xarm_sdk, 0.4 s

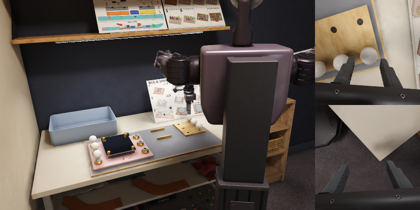R 463 -220 921, 0 0 -100, 99 -14 0, 69. L 609 196 883, 0 0 -100, 99 13 0, 46. Base. Camera -868 169 1459, 93 14 -34, 14 -99 -4
right.set_servo_cartesian([463.1, -219.6, 920.8, -179.8, -0.2, 81.8])
right.set_gripper_position(535)
left.set_servo_cartesian([608.7, 196.4, 883.2, -179.8, -0.3, 97.6])
left.set_gripper_position(356)
base.move(0.0, 0.0, 0.0)

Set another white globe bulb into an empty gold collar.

right.set_servo_cartesian([462.1, -218.6, 921.3, -179.9, -0.1, 81.8])
left.set_servo_cartesian([613.1, 192.1, 882.2, -180.1, -0.1, 99.5])
base.move(-0.1, 0.0, 0.0)
